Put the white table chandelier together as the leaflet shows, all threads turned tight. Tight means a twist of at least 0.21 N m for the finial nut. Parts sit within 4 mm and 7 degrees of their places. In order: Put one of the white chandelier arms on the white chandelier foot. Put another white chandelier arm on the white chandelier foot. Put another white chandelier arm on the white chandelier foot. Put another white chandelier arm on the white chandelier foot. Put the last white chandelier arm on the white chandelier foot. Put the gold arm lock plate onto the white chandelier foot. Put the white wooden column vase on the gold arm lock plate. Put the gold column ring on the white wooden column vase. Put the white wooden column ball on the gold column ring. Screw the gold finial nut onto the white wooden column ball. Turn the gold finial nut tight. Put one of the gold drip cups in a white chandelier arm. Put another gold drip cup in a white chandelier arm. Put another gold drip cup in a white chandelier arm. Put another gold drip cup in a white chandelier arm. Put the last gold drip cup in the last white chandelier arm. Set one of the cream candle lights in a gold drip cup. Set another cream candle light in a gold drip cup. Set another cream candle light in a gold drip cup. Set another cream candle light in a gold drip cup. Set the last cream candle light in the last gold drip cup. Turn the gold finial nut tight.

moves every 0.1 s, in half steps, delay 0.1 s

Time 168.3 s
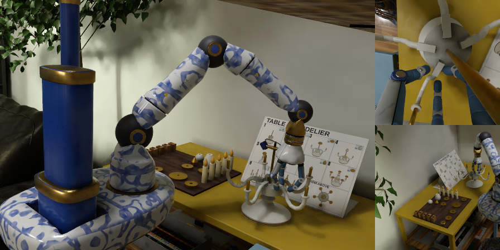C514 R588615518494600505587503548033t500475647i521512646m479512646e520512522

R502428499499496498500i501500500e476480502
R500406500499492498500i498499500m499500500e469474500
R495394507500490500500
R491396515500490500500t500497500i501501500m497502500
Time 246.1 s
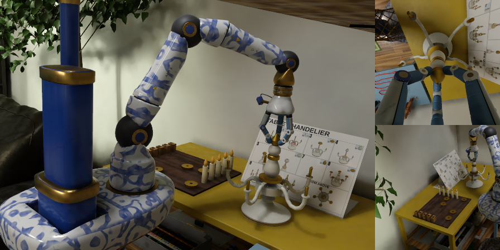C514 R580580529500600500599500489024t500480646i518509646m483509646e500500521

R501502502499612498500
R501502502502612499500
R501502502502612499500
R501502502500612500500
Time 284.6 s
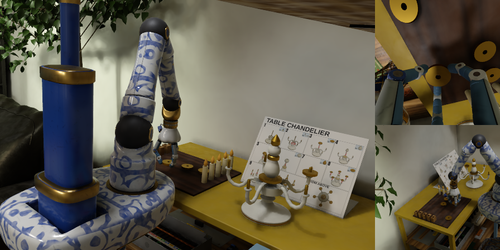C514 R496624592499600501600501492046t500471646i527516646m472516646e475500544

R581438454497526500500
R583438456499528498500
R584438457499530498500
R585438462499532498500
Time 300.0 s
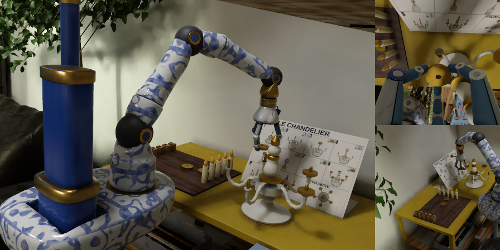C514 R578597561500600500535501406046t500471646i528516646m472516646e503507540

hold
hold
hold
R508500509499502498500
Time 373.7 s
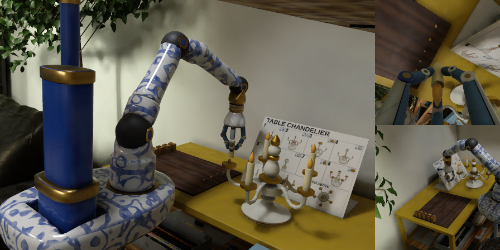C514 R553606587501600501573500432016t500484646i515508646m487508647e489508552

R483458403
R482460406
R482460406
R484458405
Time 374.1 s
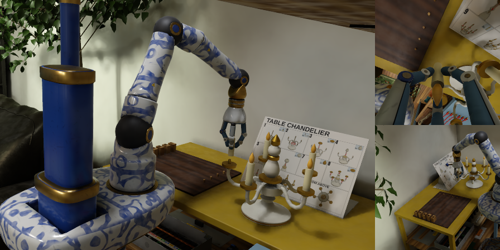C514 R549597566501600501573500432016t500484646i515508646m487508647e484498537

R484458405
R484460405
R484462407
R485468419
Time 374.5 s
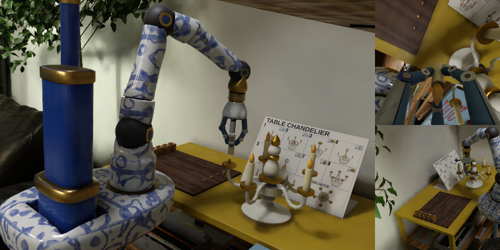C514 R546588546501600501573500432016t500484646i515508646m487508647e478492519

R488480432
R493502457
R498518478
R501516494
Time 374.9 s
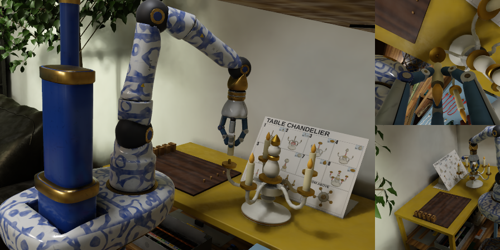C514 R545589538500600501573500432016t500484646i515508646m487508647e475491512

hold
R500500500
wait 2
R501502507
R503504516
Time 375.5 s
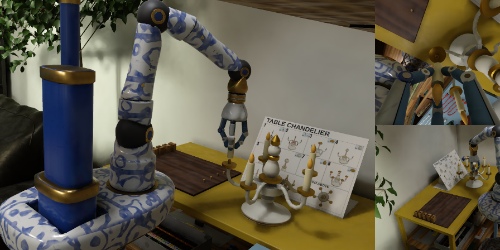C514 R545590538500600500573500432016t500484646i515508646m487508647e476492513

R505508522501500502500
R505512522
R503514516
R499514506
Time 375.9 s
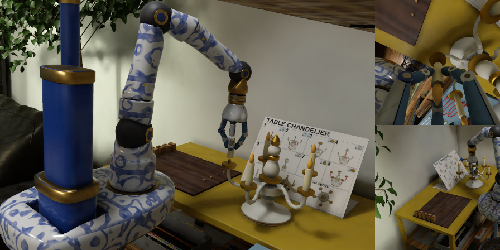C514 R546592543500600500573501432016t500484646i515508646m487508647e478492518

R500512500
R500508500
R500504500
hold
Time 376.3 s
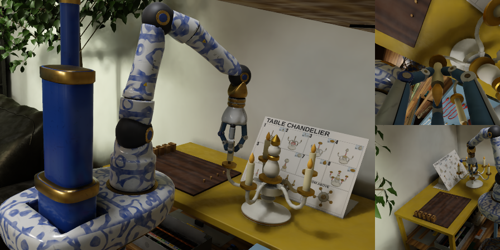C514 R546594543500600501573501432016t500484646i515508646m487508647e478493519

hold
R500510500
R500518500t500510495i488493494m513493493
R500512500t500503498i496497498m505498498
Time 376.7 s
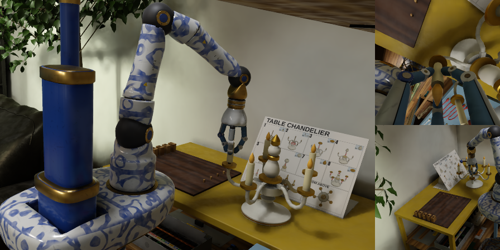C514 R546596543500600501573501432017t500484646i515508646m487508647e479493520

Rt500499500i501500500m499500500
Rt500499500i501501500m499500500
R500500500t500499500i501501500m499501500
Rt500498500i501501500m498501500
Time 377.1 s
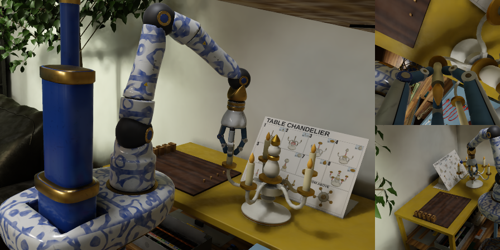C514 R546597543500600501573501432021t500482647i517509647m485509647e479493520

Rt500494500i504503500m494503500
Rt500494500i505503500
hold
Ri502501500
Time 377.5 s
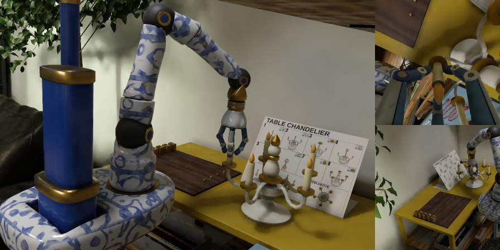C514 R546597543500600501573501432032t500476647i521512647m480512647e479493520

Rm499501499
hold
R500496500
R500480500
R500458500
R500432500
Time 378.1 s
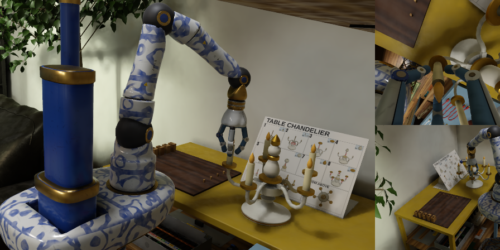C514 R546594543500600501573501432034t500475647i522512647m479513646e478492518

R503412500t500497500i502502500m498501500
R509406495t500496500i504502500m496502500
R522412489t500496500i503502500
R552438478
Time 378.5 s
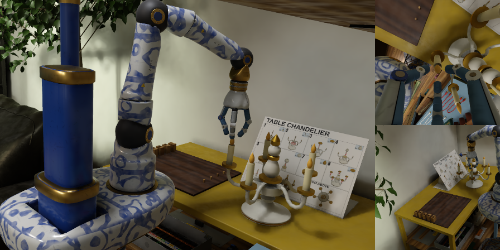C514 R547575543500600501573501432039t500472647i524514647m476514646e475491511

R580464468
R598480461
R599484457e572530573
R595490458
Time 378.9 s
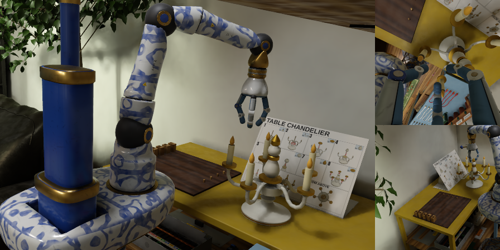C514 R564567536499600501573501432042t500471647i525514647m475515646e487496525

R582498464499502496500
R553514477
R525526490
R509520498
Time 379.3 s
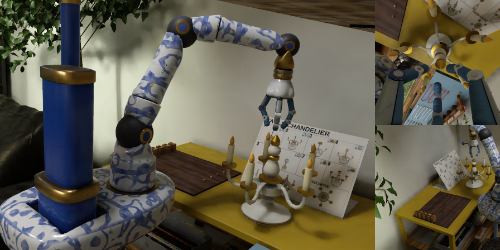C514 R579569529500600500573500431042t500471647i525514647m475515646e498501531

hold
R499500498
hold
R500502500
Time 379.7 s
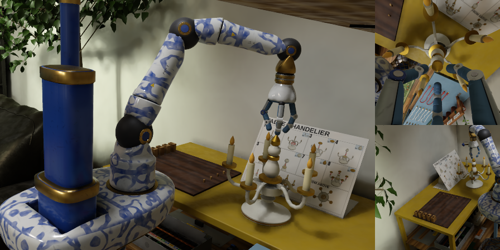C514 R580570529501600500573500431042t500471647i525514647m475515646e498501531

R500510500
R498522501
R498532501
R500536500
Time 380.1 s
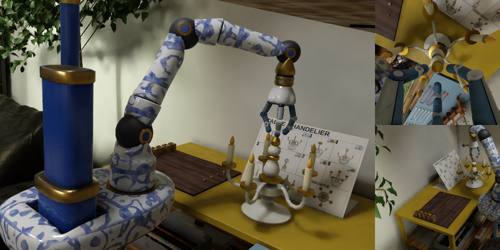C514 R579575529501600500573500431042t500471647i525514647m475515646e498501531

R502532499500498500500
R500524500t500503500i497498500m502499500
R500512500t500505500i495497500m504498500
Rt500505500i495497500
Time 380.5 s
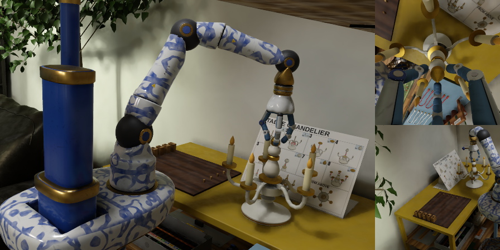C514 R580580529501600500573500432040t500472647i524514647m476514646e499502532

Rt500505500i495497500m504498500
Rt500505500i495497500m504498500
Rt500505500i495497500m504498500
Rt500503500i499500499m504497500
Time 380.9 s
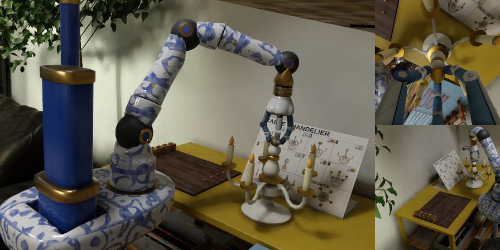C514 R580580529501600500573500432028t500479647i519511647m480512646e499502532

Ri497498499m501499500
Rt500509496i487492494m510494495
Rt500516492i479488488m518490490
Rt500516492i479488488m518489490
R500502500
R500504500
R499504498500494500500
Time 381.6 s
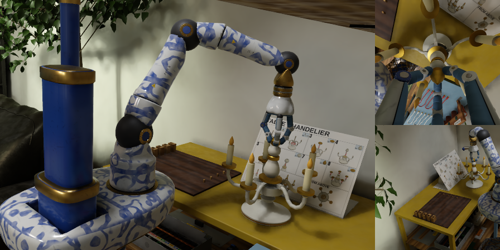C514 R580580529501600500573500432024t500481646i517510647m482511646e499502532

R499504498500484500500t500517492i478487487m520488488
R500504500498480501500t500519490i476485484m523487486
R499504498498478501500t500521489i474483482m525486484
R499502498500474500500
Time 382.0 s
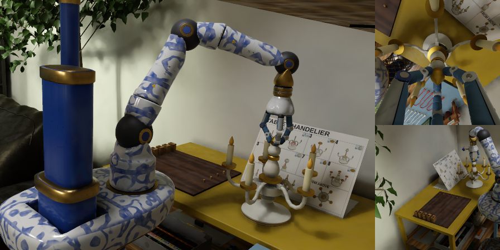C514 R580581529501600500583500444023t500481646i515512646m481509646e499502531

R499502498500472500500i476482483m526487484
R499502498500470500500i477480483m527488484
R500502497500466500500
R500502497500462500500i478478483m528491484
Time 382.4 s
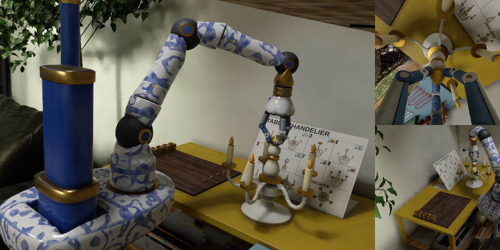C514 R580581529501600500594500465023t500481646i514513646m480507646e499501530

R499502498500458500500
R499502498500452500500i479477483m529493484
R500502497500444500500
R502502499500434500500
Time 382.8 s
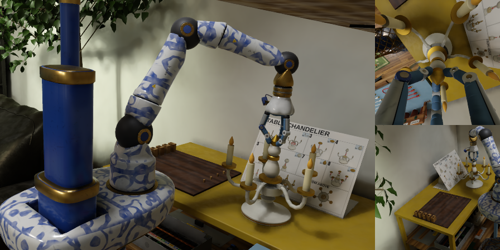C514 R580581529501600500600499502023t500481646i515512646m481508645e499501528

R502502499500426500500i479476483m529493484
R500502500499416498500
R500502500499406498500
R500502500498402501500
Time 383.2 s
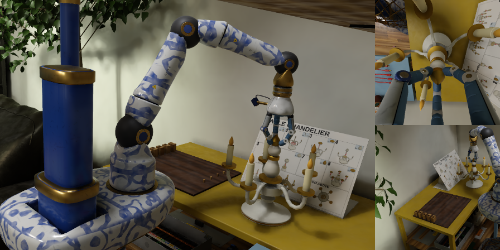C514 R580581529501600500584499554023t500481646i516511647m482510645e499500525

R501502502498400501500
R501502502500400500500
R498502501500400500500m525490485
R498502501500400500500
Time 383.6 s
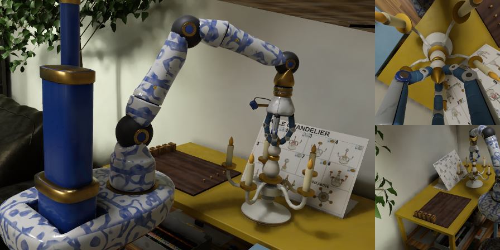C514 R580581529501600500527500596023t500481646i519508647m485512645e500499522

R498502501500402500500i474482482m523488485
R498502501500402500500
R498502501499402498500
R498502501499410498500
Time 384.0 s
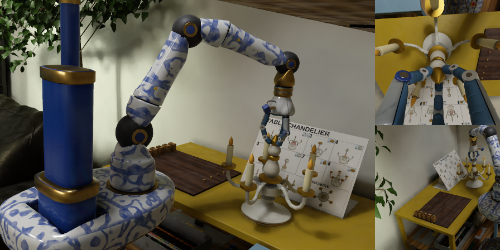C514 R580581529501600500448500586023t500481646i519508647m485512645e500499519

R497502500500424500500i473483482m522487486
R497502500500456500500
R497502500500488500500
R497502500500528500500e499500511
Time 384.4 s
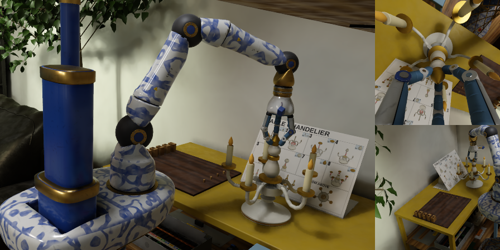C514 R580581529501600500428501569023t500481646i519508647m485511645e500499518

R499502498500562500500
R497502500500590500500
R497504500500608500500i472485483m521485486
R497504500500614500500
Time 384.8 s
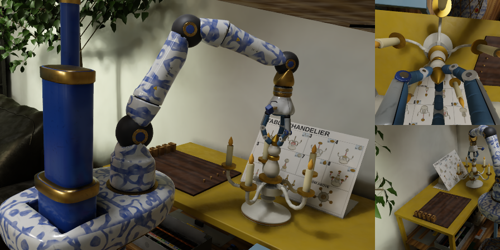C514 R580581529501600500480501598023t500481646i519507646m485512645e500499521

R497504500502616499500
R498504501502618499500
R498504501500618500500
R498504501501616502500i472486483m520484486
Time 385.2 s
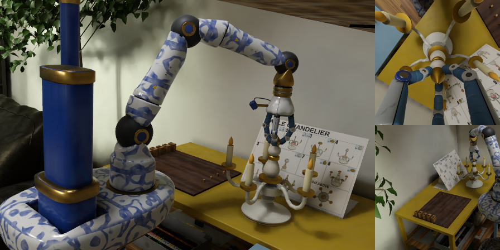C514 R580581529501600500562500579023t500481646i519508647m485512645e500500523

R498504501500616500500
R498506501500618500500e497506525
R498506501500616500500
R500506503500600500500t501521489i471487483m520483486
